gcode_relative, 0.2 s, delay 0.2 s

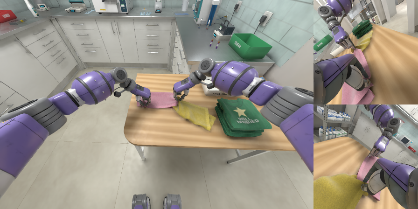R 562 -128 851, 0 0 -100, -1 100 0, 0, tips 15 37 123, 16 55 124, 7 45 63, -10 43 56. L 544 69 825, 0 -1 -100, -5 100 -1, 0, tips 16 -38 123, 16 -56 123, 7 -45 63, -10 -43 56. Base. Head 0 52. Camera 161 0 1309, 62 0 -78, 0 -100 0

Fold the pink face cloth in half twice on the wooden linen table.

T2 G91 G1 X5.4 Y-0.4 Z8.8 A0.0 B0.0 C0.0 S0.4
